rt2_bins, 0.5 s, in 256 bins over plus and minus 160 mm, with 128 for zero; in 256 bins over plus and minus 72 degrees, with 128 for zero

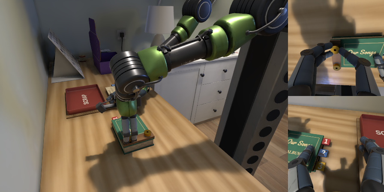R 545 40 52, 76 34 -56, 46 -88 9, 119, tips 0 -69 145, 12 68 147, -12 68 147. L 520 223 60, -2 8 -100, 10 -99 -8, 13, tips 0 15 144, 12 -17 146, -12 -14 145. Base. Camera 543 636 423, -15 -87 -47, -99 16 2

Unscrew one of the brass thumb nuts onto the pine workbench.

0 128 128 128 128 128 128 20 128 128 128 128 128 128 128 128 128 129 129 128 128 128 213 255 128 128 128 128 128 128 128 128 128 128 128 128
